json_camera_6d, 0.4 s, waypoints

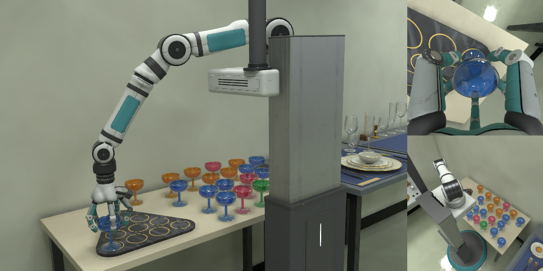R -320 299 1384, 4 98 20, -99 6 -9, 89, tips 0 -53 146, 50 -16 146, 31 42 146, -31 43 146, -49 -16 146. Base. Camera 1398, -3 -98 -20
{"arm": {"position": [-0.320, 0.299, 1.384], "rotation": [0.104, 0.195, -0.975, -0.994, 0.058, -0.094], "gripper": 0.089, "thumb": [0.000, -0.053, 0.146], "index": [0.050, -0.016, 0.146], "middle": [0.031, 0.042, 0.146], "ring": [-0.031, 0.043, 0.146], "little": [-0.049, -0.016, 0.146]}, "base": [0.000, 0.000, 0.000]}

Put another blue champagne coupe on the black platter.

{"arm": {"position": [-0.319, 0.263, 1.380], "rotation": [0.104, 0.194, -0.976, -0.994, 0.056, -0.095], "gripper": 0.092, "thumb": [0.000, -0.055, 0.146], "index": [0.052, -0.017, 0.146], "middle": [0.032, 0.044, 0.146], "ring": [-0.032, 0.045, 0.146], "little": [-0.053, -0.017, 0.146]}, "base": [0.001, 0.000, -0.001]}
